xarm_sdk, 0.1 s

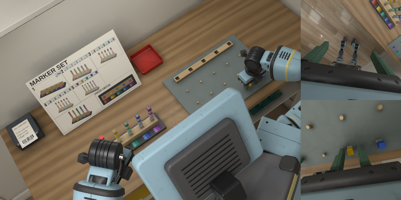R 222 -604 31, 1 0 -100, -50 -87 0, 32. L 423 54 423, 0 0 -100, 0 -100 0, 110. Base. Camera 92 228 1481, 30 -36 -88, -89 -43 -13
right.set_servo_cartesian([221.8, -603.8, 30.6, 179.9, -0.4, -29.8])
right.set_gripper_position(250)
left.set_servo_cartesian([422.8, 54.0, 423.0, 180.0, -0.1, 0.0])
left.set_gripper_position(850)
base.move(0.0, 0.0, 0.0)

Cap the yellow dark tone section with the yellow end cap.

right.set_servo_cartesian([221.7, -603.8, 24.6, 180.0, -0.4, -29.8])
left.set_servo_cartesian([422.7, 54.1, 423.1, 180.0, -0.1, 0.0])
